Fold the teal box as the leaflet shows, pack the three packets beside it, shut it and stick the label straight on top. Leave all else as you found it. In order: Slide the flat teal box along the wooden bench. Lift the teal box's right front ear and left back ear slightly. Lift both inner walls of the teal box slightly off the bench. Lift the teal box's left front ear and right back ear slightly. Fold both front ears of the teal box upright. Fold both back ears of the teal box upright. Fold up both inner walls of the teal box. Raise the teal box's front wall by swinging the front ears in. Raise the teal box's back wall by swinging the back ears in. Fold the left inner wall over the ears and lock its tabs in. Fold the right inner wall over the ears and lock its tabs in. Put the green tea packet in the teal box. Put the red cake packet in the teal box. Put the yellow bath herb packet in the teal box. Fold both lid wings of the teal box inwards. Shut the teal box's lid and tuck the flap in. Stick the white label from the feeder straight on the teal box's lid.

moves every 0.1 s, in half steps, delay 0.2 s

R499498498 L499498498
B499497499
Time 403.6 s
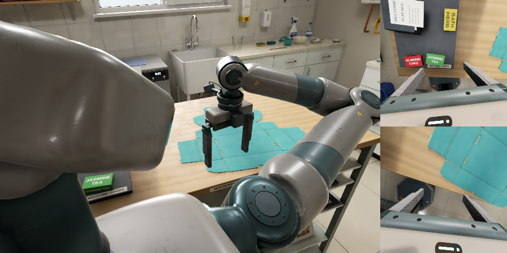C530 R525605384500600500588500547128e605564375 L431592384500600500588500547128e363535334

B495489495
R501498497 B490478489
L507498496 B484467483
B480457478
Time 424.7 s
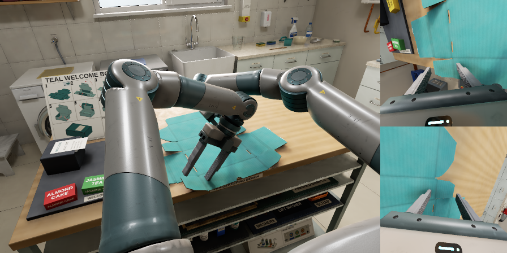C530 R544621456553582521577443530086e575553390 L500621382446581479575558531085e468535358

L506496499
hold
hold
hold
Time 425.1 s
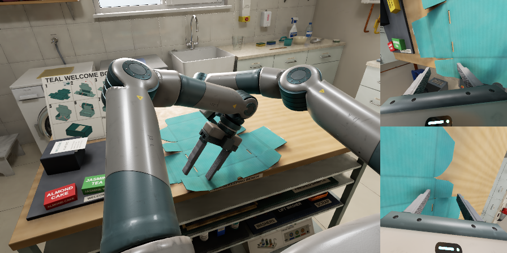C530 R543621456553582521576443530087e574552389 L501621382447582478576558531087e468535358

hold
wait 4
R503500496
hold
hold
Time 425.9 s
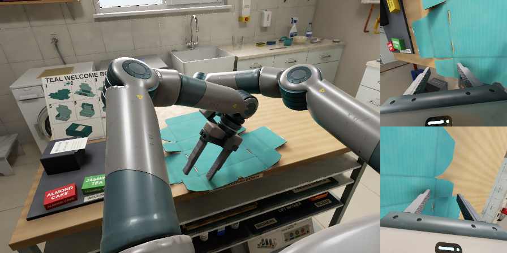C530 R543621456553582521576443530087e574551389 L501621382447582478576557531087e468534358

hold
R521500472495500512500 L493500495507500484500
R538500444490500524500 L486498492512500468500
R559498417485500538486 L477496488519500453483
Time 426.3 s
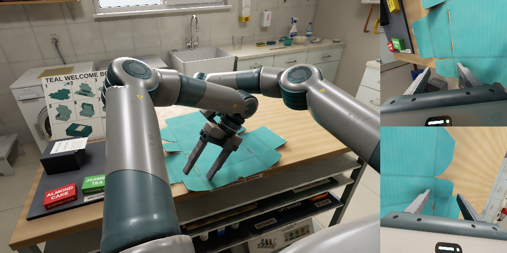C530 R544621454552583521577444531087e576551390 L500621382449584480578554531088e467534357

R567496398482500545500 L475494484522500444500e340498431
R573494388480500550487e713468504 L472494483526498440482
R574494383478500551500e715486492 L471496484527498437500
R576494382477500552486e715500478 L470496483527498437493
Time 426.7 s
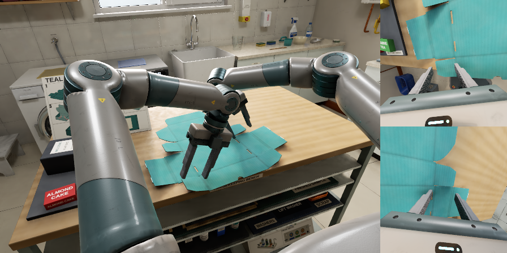C530 R553621442534593515586463535060e605543393 L497620381472595489588530536053e444533348

R578494381477500552500e711518467 L470496483526500435500
R578496381475500553500e706532454 L473496485521500447500
R578496381477500552500 L483496491514500464500
R563512400479500544500 L494512497
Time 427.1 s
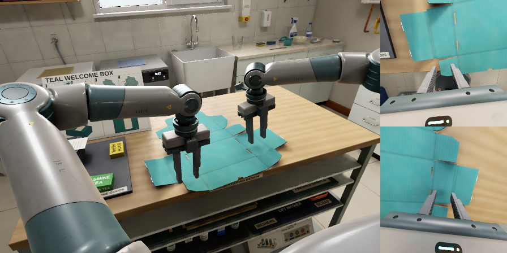C530 R565620424507600504592492538046e638543388 L492620378506600502592494538046e418540331

R542542433486500528500 L504542500
R510552460 L515554503
R479538475 L526540510
R463508479 L533510514
